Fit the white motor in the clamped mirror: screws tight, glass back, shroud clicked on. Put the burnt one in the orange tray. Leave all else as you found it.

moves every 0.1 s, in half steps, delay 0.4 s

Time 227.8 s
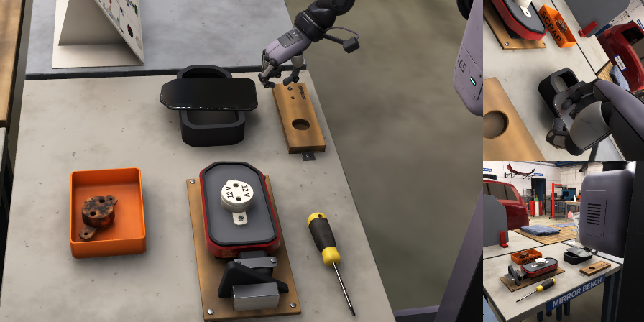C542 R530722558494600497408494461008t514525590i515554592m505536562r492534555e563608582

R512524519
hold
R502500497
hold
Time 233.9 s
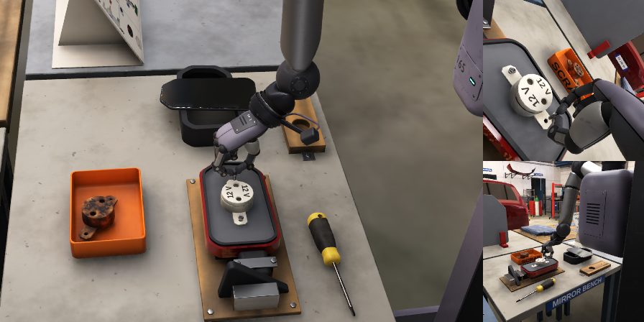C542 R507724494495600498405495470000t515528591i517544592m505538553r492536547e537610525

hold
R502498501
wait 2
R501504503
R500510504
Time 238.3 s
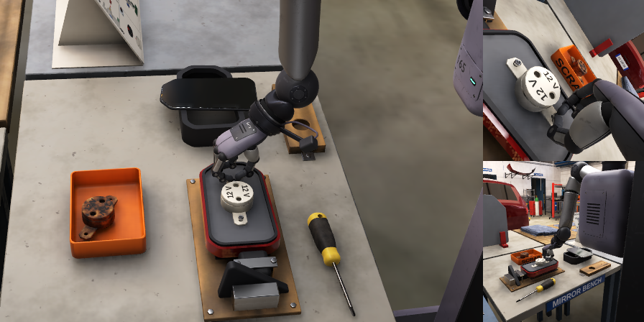C542 R507728495495600498405495470000t516528591i516544592m505537556r492535549e535614525

Ri499509500m500500502r500499503
Rt499499500r500499504
Rm500500505r500499504
R500488500r500500503
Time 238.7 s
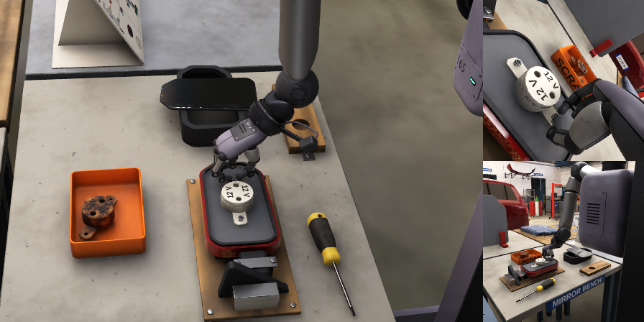C542 R507728495495600498405495470003t515526591i515546592m505537556r492535549e535614525

R500470500i500500499m500499504
R501462498r500500501
Rm500500501
R503486499
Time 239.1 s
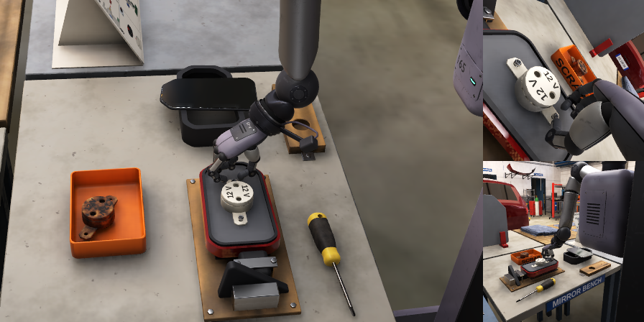C542 R507728495495600498405495470009t515524591i515554592m505537559r492534554e535614525

hold
hold
hold
hold
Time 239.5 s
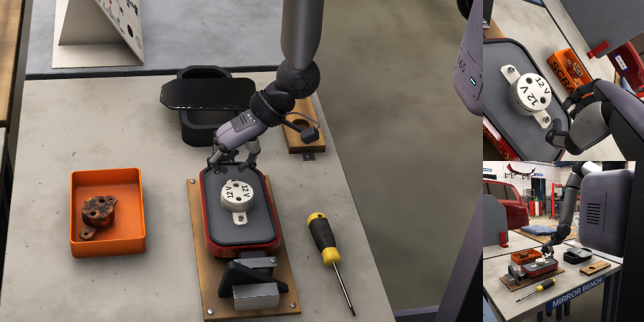C542 R507723495495600498405495470009t515524591i515554591m505536562r492534555e537610525

Rt500498503i499504505m500500504
Rt500489511i499514512m499504519
Rt499476514i502526513m499524537
Rt501471509i505528507m499544537
Rt499477502i505519501m500547523
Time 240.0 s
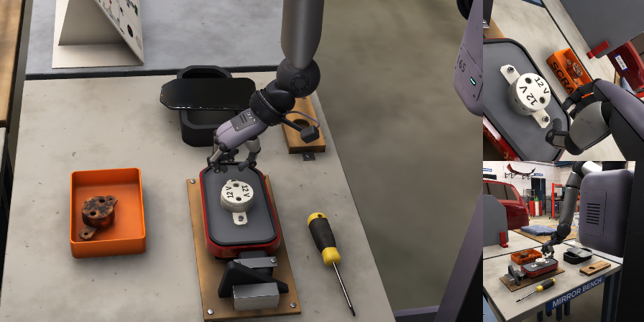C542 R507723495495600498405495470009t515524591i515554592m505537562r492534555e537610526

Rt498487498i504509499m502532506
Rm501515500
hold
Rt500499500
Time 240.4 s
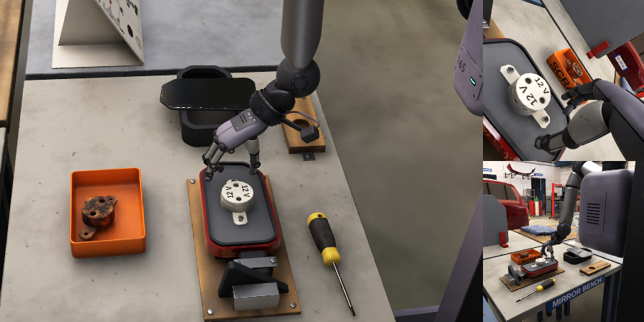C542 R507723495495600498405495470064t515498605i517584605m504566603r492534555e537610526

R507494497497500498500t500509501i500496501m500496500
R539464491475502491500t500517502i500488501m500488500
R575436481448502482500t500515501i500487501
R603440474428504477500t500509500i500489500m500489500
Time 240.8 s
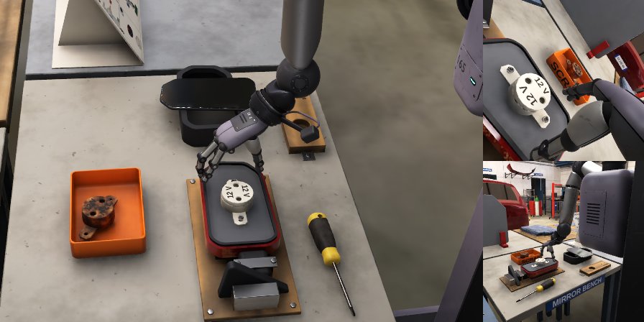C542 R507723495495600498405495470081t512490603i520589604m505589606r492534555e537610526

R615464470418504473500i500497500m500496500
R617498466416504472500i500497500m500495500
R615522465416504472500t500504500i501500500m500499500
R612552468417506475500t500508500i500498500m500497500r500500499e516694608
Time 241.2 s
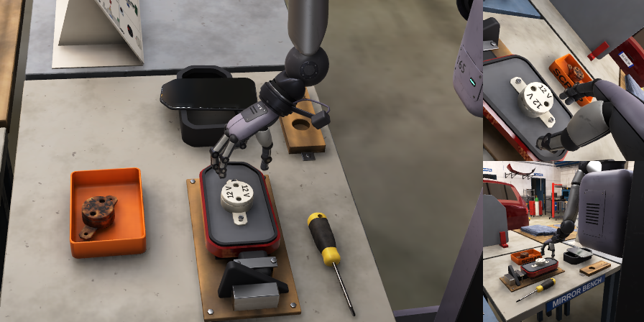C542 R514717493501598482404495472060t513505605i520577606m505578606r492534555e538608534

R608572473421506475500t500501500i500501500m500499500r500500501
R583560480443504482500t500497500i500498500m500498500e507636511
R550536488468500487500r500500501
hold
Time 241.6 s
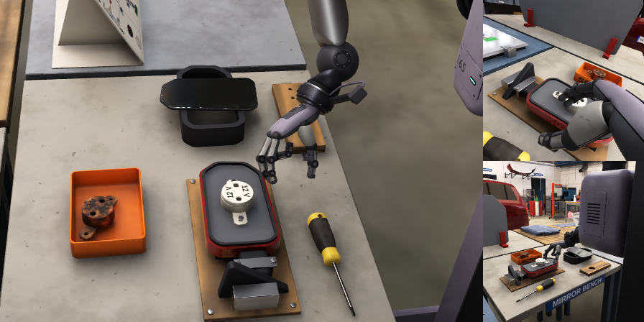C542 R534716485513578439403498476053t513508605i520573606m505574606r492534555e539625565

hold
hold
hold
hold
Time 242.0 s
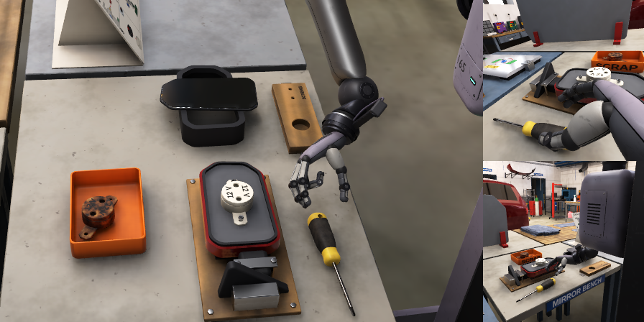C542 R546724482518554418402500478052t512508605i520572606m505572606r492534556e541649571

hold
hold
R499500497
hold
hold
R501500498
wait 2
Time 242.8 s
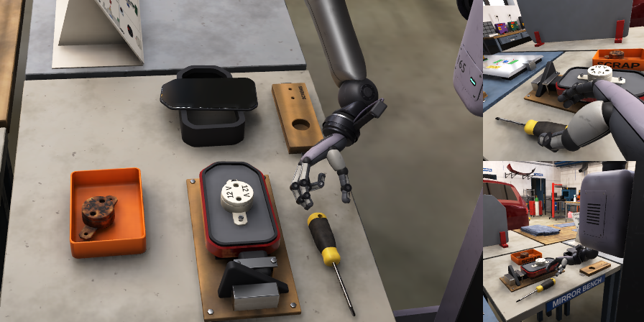C542 R546724482519553417402500478052t512507605i520572606m505572606r492534556e541650571

R495526492488500497500t500503500m500498500
R492550486477500495500t501512499i499495500m500494499r500500498
R493562484475498494500t500505500i500498500m500497500r500500499
R498556485483498497500t500497500i500500499m500501500
R501548487i500502500r500500501
R503540488
